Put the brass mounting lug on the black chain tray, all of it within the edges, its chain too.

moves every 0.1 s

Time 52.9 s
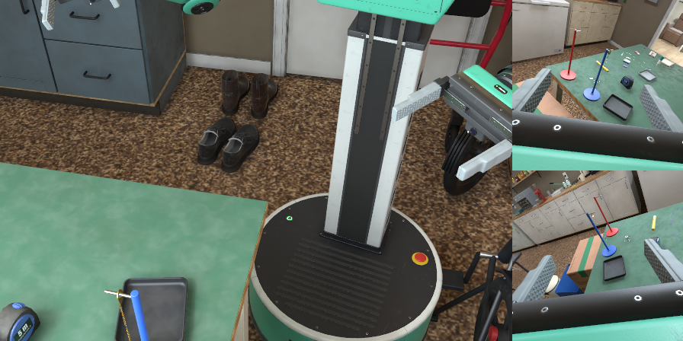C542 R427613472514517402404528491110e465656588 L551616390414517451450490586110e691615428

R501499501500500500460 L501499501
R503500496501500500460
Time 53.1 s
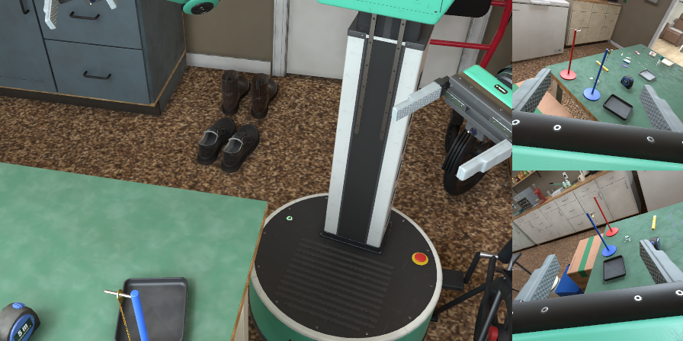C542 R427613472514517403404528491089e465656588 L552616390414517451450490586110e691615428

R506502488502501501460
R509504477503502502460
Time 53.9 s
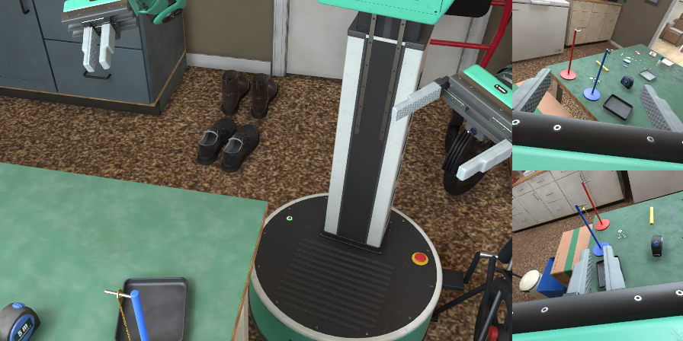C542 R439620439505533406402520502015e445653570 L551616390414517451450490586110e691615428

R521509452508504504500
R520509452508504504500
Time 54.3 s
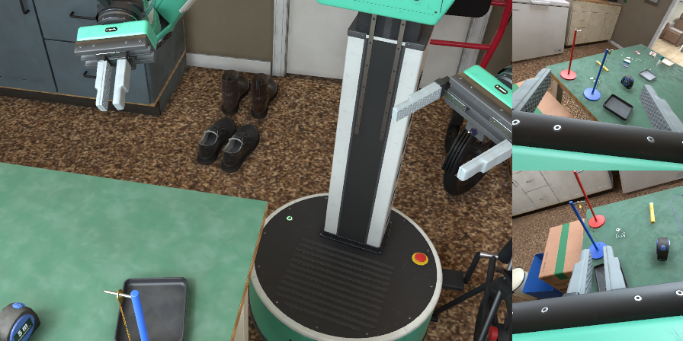C542 R447624418498544410401514509015e440657544 L552616390414517451449490586110e691615428

R521508453508503504500
R520508452507503504500
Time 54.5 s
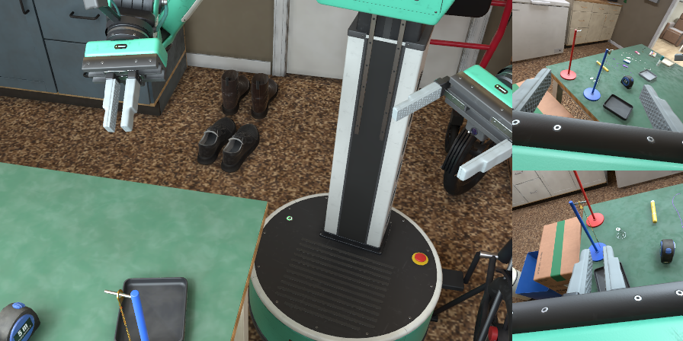C542 R451626408494549413401511512015e441657531 L552616390414517451449490586110e691615428

R520509452507503504500
R521509453507503504500
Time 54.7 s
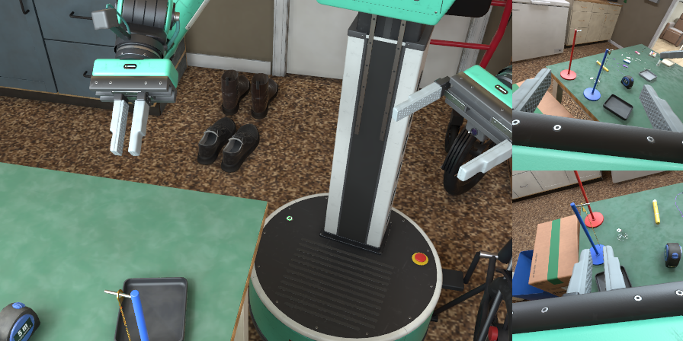C542 R455628397491553416401508515015e443657518 L552616390414517451449490586110e691615428

R520508454507503504500
R518510454507503504500
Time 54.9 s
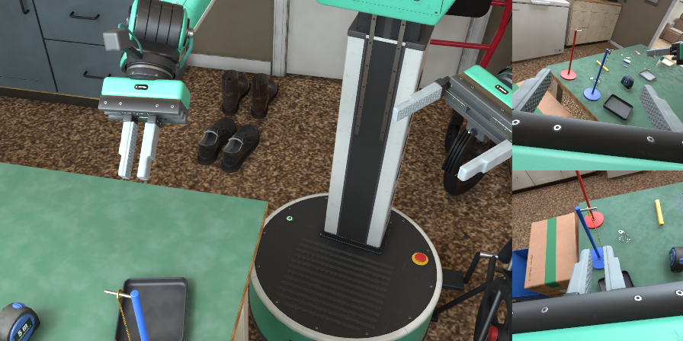C542 R458630387488557419402504518015e447656506 L552616390414517451449490586110e691614428

R516512455507503504500
R510516458505502503500e505484465
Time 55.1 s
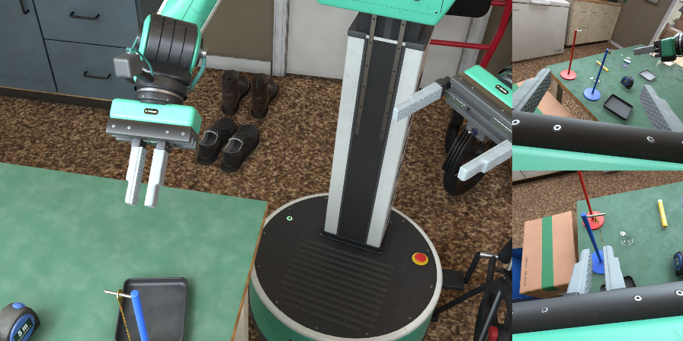C542 R462633377484560422402500520015e450654496 L552616390414517451449490586110e691614429

R502520463e500486478
R495520472e502493487
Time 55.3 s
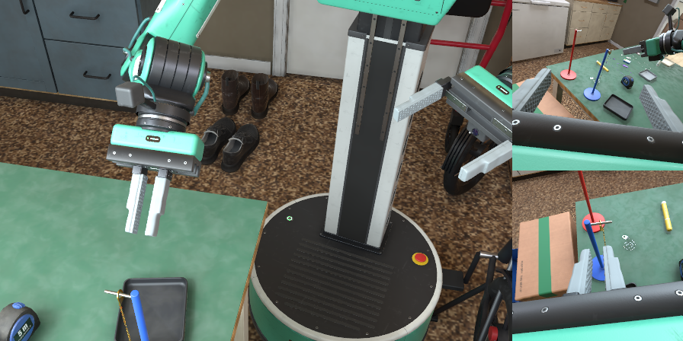C542 R461638369484561423402499520015e450651491 L552616389414517451450490586110e691614429

R496516481
R497509489
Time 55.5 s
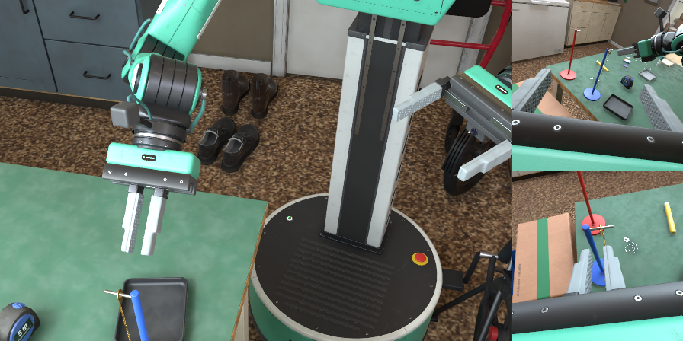C542 R460641366484561423402500520015e451650489 L552616390414517451450490586110e691614429

hold
hold
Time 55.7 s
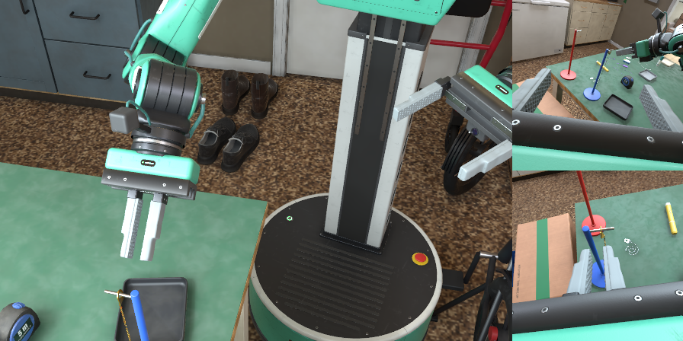C542 R460641365484561422402500520015e451650489 L552616390414517451450490586110e691614429

hold
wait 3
R499499502
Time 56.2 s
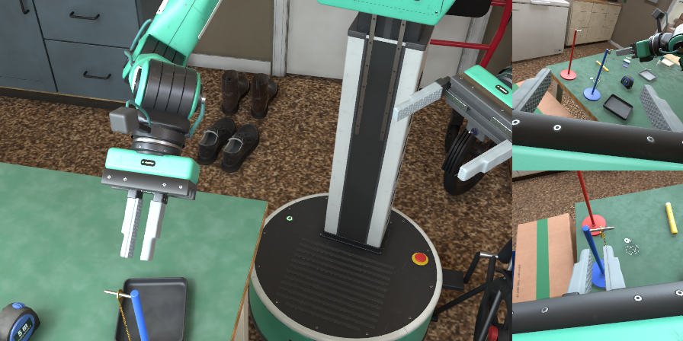C542 R460641365484561422402500520015e451650489 L552616390414517451450490586110e691614429

R499499503
hold
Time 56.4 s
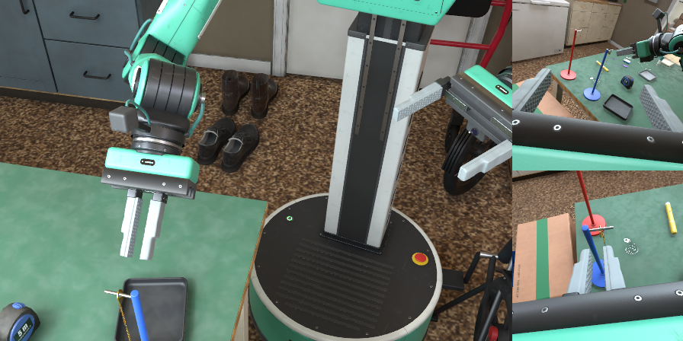C542 R460641366484561422402500520015e451650489 L552616390414517451450490586110e691614429

hold
R499499500
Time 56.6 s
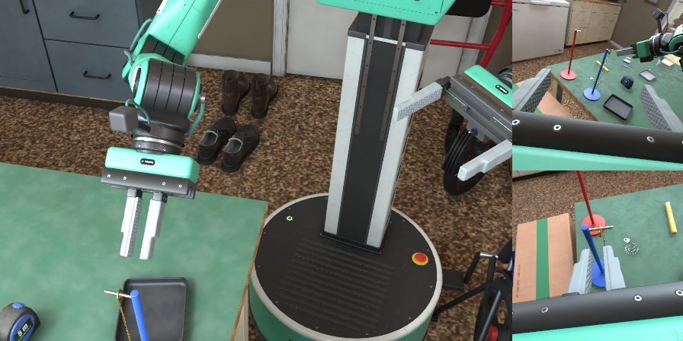C542 R460641366484561422402500520015e451650489 L552616390414517451450490586110e691614429

R497502496500502500500e500497495
R494506491500504500500e495491493
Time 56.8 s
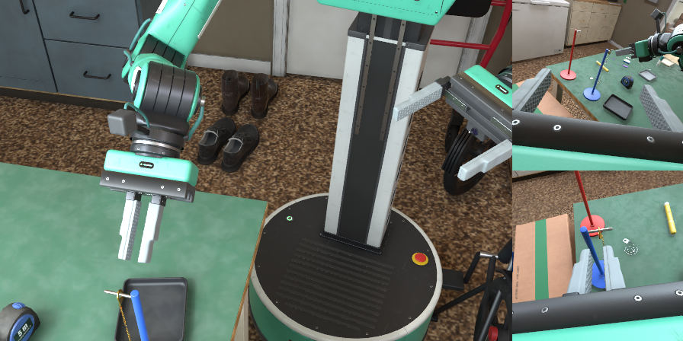C542 R459642364482561423402500522015e451650488 L552616390414517451450490586110e691614429

R492509488500505499500e491487492
R492509488500504499500e492487492
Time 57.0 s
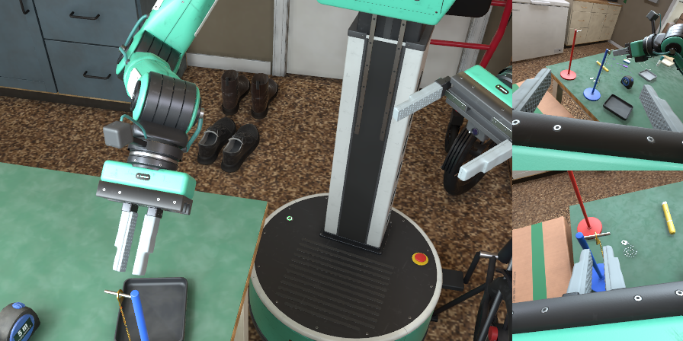C542 R458645361480561424403500526015e449647487 L552616390414517451450490586110e691614429

R494509490500502500500e496492493
R496507491e500495494
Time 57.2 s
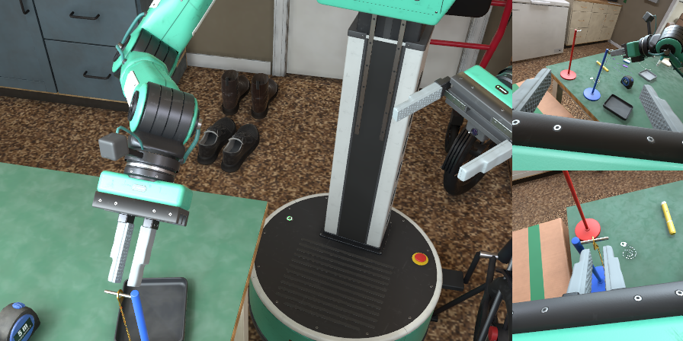C542 R456647359479561424404500527015e448645486 L552616390414517451450490586110e691614429

R498506492
R498504494
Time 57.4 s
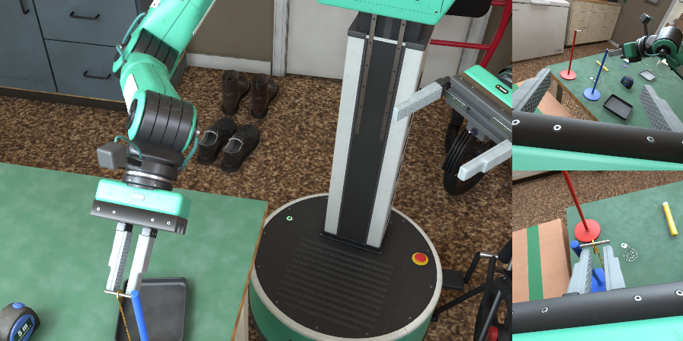C542 R456648357479561424404500527015e449645485 L552616390414517451450490586110e691614429

R498503497
hold
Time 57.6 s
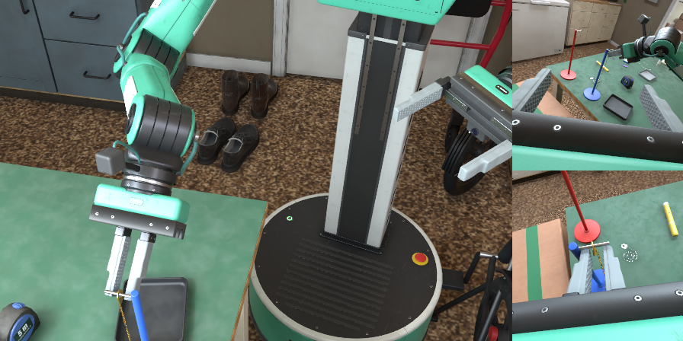C542 R456649356479561424404500527015e449645484 L552616390414517451450490586110e691614429

hold
R500498502
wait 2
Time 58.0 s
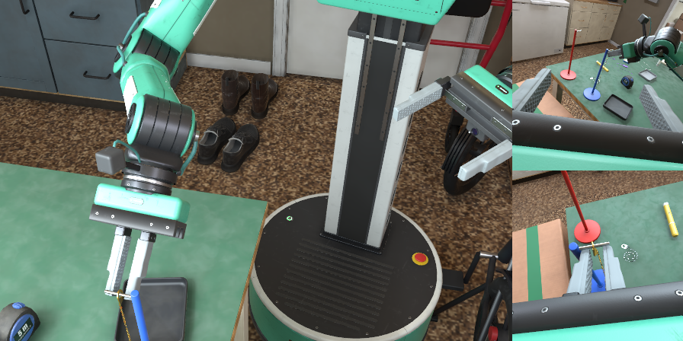C542 R456649356479561424404500526015e449645484 L552616390414517451450490586110e691614429

R499499501500500500497
hold
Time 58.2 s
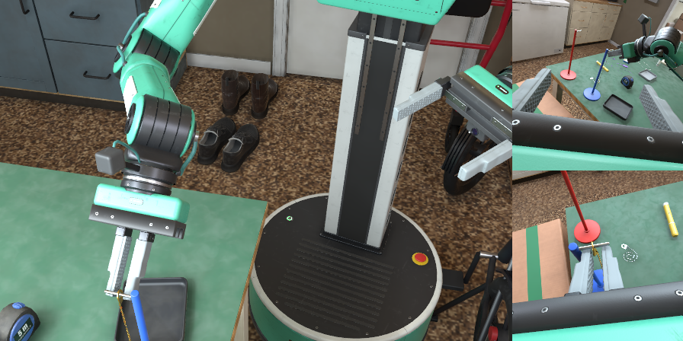C542 R456649356479561424404500527012e449645484 L552616390414517451450490586110e691614429

R500499501500500500497
hold
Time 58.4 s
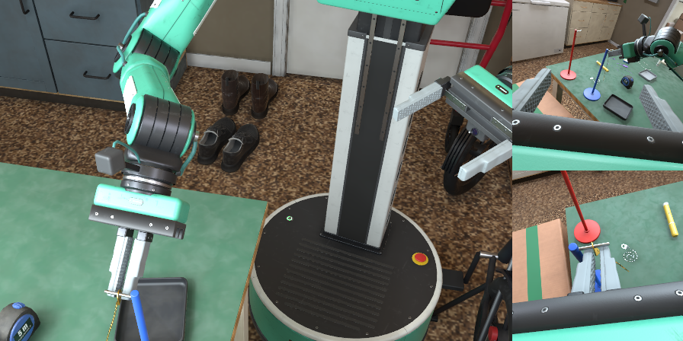C542 R456649356479561424404500526008e449645484 L552616390414517451450490586110e691614429

R500499502500500500497
hold
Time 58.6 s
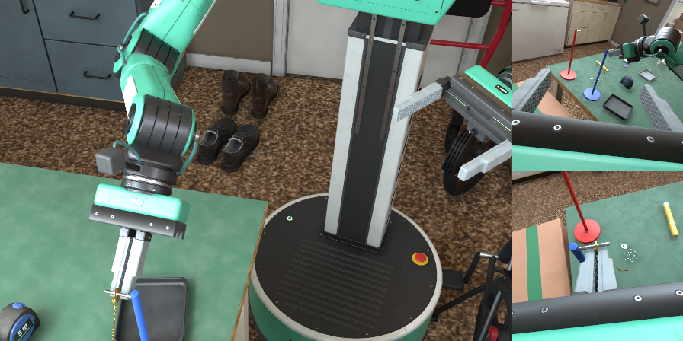C542 R456649356479561424404500527003e449645484 L552616390414517451450490586110e691614429

hold
hold
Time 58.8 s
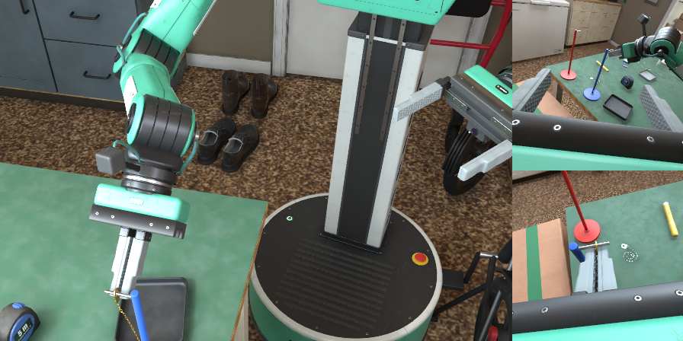C542 R456649356479561424404500526003e449645484 L552616390414517451450490586110e691614429

hold
hold
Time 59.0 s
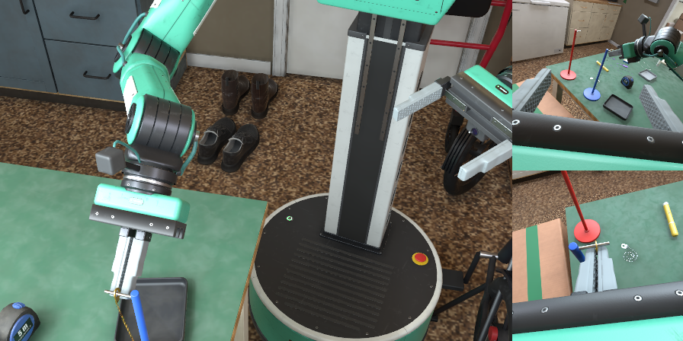C542 R456649356479562424404500526003e449645484 L552616390414517451450490586110e691614429

R496498502
R492498503
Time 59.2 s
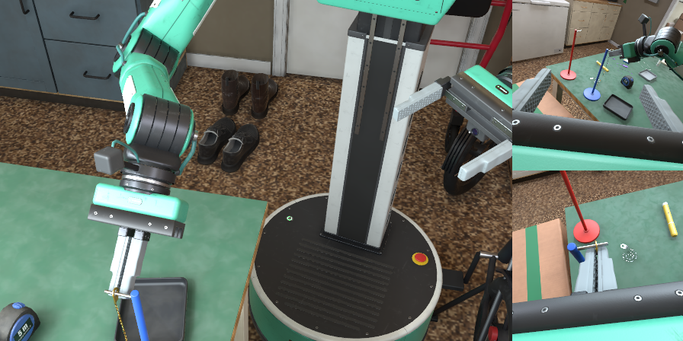C542 R455648356479561424404500526003e449645484 L552616390414517451450490586110e691614429

R486498505
R481498507
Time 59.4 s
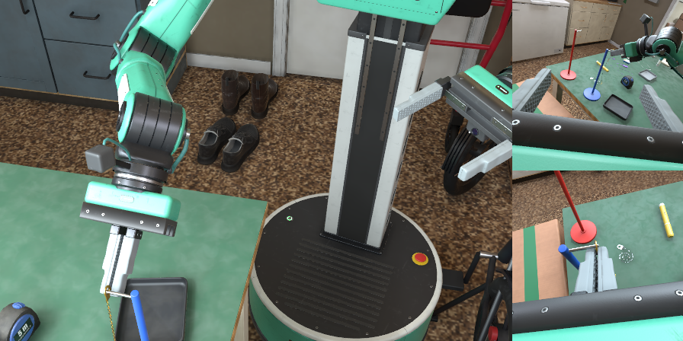C542 R452648357479561424404500527003e447644485 L552616390414517451450490586110e691614429

R477495510
R478492515
